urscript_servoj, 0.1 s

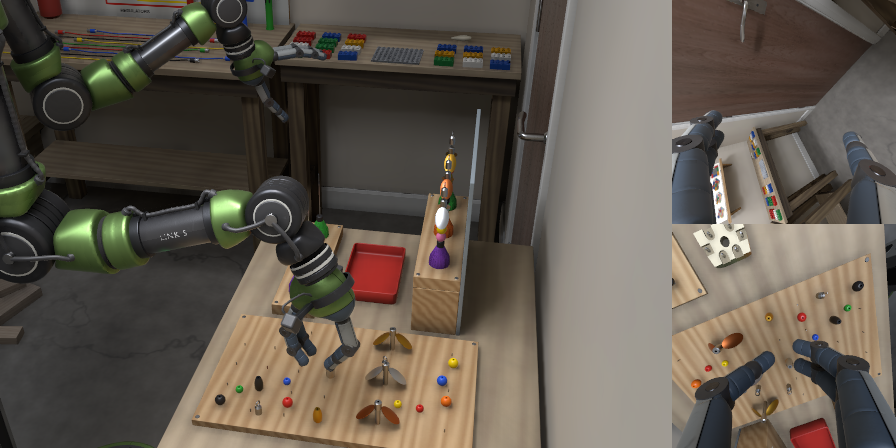R joints 26 -6 110 -14 -72 -156, 420 -414 90, -5 6 -100, -64 77 8, 19, tips 0 -19 145, 12 18 147, -12 18 146. L joints 0 9 109 0 -102 0, 642 221 226, 83 0 -56, -56 0 -83, 126, tips 0 75 145, 12 -74 147, -12 -74 147. Torso joints 778. Base. Camera 126 -1176 826, 33 78 -53, 92 -40 -1
servoj([0.4618, -0.1035, 1.9231, -0.2510, -1.2491, -2.7163]) # right
rq_move(216) # right
set_thumb([0.000, -0.019, 0.145]) # right
set_index([0.012, 0.018, 0.147]) # right
set_middle([-0.012, 0.018, 0.146]) # right
servoj([0.0015, 0.1535, 1.9071, 0.0018, -1.7841, -0.0031]) # left
rq_move(0) # left
set_thumb([0.000, 0.075, 0.145]) # left
set_index([0.012, -0.074, 0.147]) # left
set_middle([-0.012, -0.074, 0.147]) # left
set_torso([0.778])
set_base([0.000, 0.000, 0.0000])

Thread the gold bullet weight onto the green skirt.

servoj([0.5440, -0.1014, 1.8307, -0.2180, -1.1380, -2.7766]) # right
set_thumb([0.000, -0.018, 0.145]) # right
set_middle([-0.012, 0.017, 0.146]) # right
set_base([0.000, 0.000, 0.0003])
